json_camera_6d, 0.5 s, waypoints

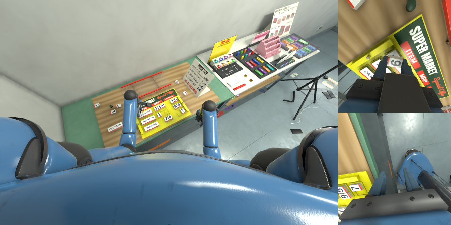R 226 68 836, 0 44 90, 49 78 -39, 47. L -227 2 864, -1 44 90, 25 -87 43, 39. Base. Camera 1667, 0 -44 -90
{"right": {"position": [0.226, 0.068, 0.836], "rotation": [0.874, -0.436, 0.214, 0.485, 0.784, -0.387], "gripper": 0.047}, "left": {"position": [-0.227, 0.002, 0.864], "rotation": [-0.968, -0.229, 0.106, 0.252, -0.867, 0.430], "gripper": 0.039}, "base": [0.000, 0.000, 0.000]}

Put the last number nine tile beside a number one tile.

{"right": {"position": [0.226, 0.068, 0.836], "rotation": [0.874, -0.436, 0.214, 0.486, 0.784, -0.386], "gripper": 0.047}, "left": {"position": [-0.093, -0.010, 0.873], "rotation": [-0.951, 0.279, -0.135, -0.310, -0.850, 0.425], "gripper": 0.030}, "base": [0.000, 0.000, 0.000]}
